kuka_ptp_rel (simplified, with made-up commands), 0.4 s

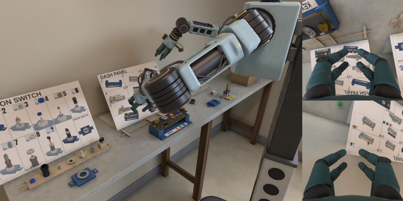R joints 53 52 -53 102 49 -72 -52, 602 -247 1127, 57 5 -82, -9 100 0, 27, tips 19 -22 131, 19 22 131, -19 22 131, -19 -22 131. L joints 45 55 -74 111 42 -49 -59, 494 150 982, 46 -29 -84, 53 85 0, 20, tips 19 18 131, 19 -18 131, -19 -18 131, -19 18 132. Torso joints 877. Base. Camera -14 892 1454, 46 -77 -44, -86 -51 1

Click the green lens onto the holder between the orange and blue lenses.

R: PTP_REL {A1 -9.85, A2 7.05, A3 0.06, A4 -4.17, A5 1.55, A6 14.47, A7 -5.81}
R: GRIP(27.7)
L: PTP_REL {A1 4.56, A2 5.75, A3 5.47, A4 0.97, A5 6.63, A6 -6.14, A7 3.32}
L: GRIP(19.7)
